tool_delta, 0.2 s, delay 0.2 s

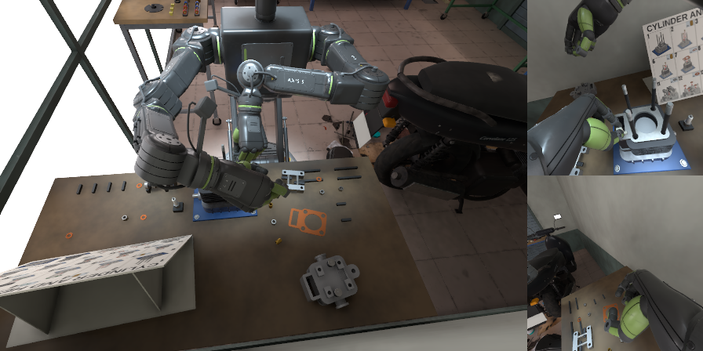R 35 424 277, 50 67 55, 76 -3 -65, 12, tips 18 28 106, 17 66 108, 6 44 74, -10 40 66, -22 39 60. L -54 539 401, -32 93 -17, -37 4 93, 0, tips 16 -38 124, 19 -52 126, 6 -45 62, -10 -43 56, -22 -42 51. Base. Camera 1498, 3 83 55, 100 -3 0

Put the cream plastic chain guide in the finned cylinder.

R500500500500500500499t500500500i500500500m500500500r500500500l500500499 L500500502500500501500t503488496i501515494r500500500l500500500 B500500500
